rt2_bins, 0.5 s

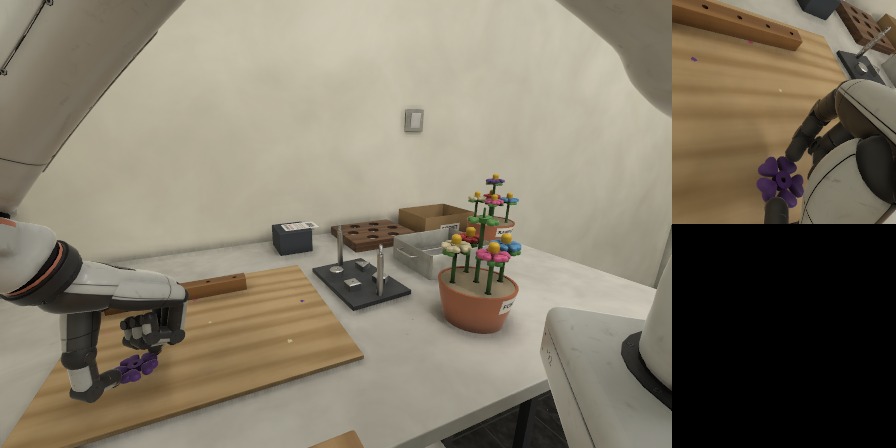R 689 74 55, 0 -1 -100, 7 -100 1, 26, tips 24 33 155, 24 99 157, 9 63 90, -14 59 81, -31 59 73. Base. Camera 290 298 365, 37 -89 -27, -92 -38 -1

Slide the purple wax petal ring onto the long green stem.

0 74 80 190 129 128 109 233 128 128 128 128 128 128 128 129 127 128 128 128 128 128 128 128 128 128
